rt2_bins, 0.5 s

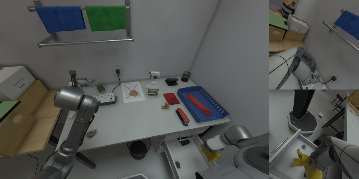R 238 -571 702, 4 -35 -94, 8 94 -34, 0, tips 17 40 134, 25 53 135, 6 54 135, -11 52 132. L 627 152 1108, 78 -51 -37, -46 -86 21, 34, tips 14 -26 135, 25 -76 136, 7 -76 135, -11 -76 132. Base. Head -11 43. Camera 135 -19 1456, 72 -14 -68, -20 -98 0

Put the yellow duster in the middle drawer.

0 131 76 87 117 125 135 255 128 128 128 128 128 128 128 128 128 128 128 128 128 128 128 128 128 128 172 128 128 128 128 128 128 128 128 128 128 128 128 128 128 128 128 128
